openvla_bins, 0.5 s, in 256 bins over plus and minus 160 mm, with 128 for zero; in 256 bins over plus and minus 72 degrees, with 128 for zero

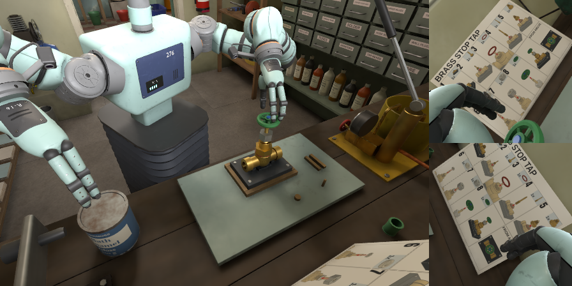R -196 47 315, 2 75 66, 77 41 -49, 81, tips 13 -10 103, 18 89 104, 3 90 105. L 131 -78 543, 6 88 46, -17 -45 88, 72, tips 13 3 104, 20 -80 107, 5 -82 105. Base. Camera 533, -2 -75 -66

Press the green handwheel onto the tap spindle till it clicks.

128 128 128 128 128 128 255 128 128 128 128 128 128 128 128 128 128 140 133 150 125 131 195 128 124 128 128 128 128 128 129 128 128 128 128
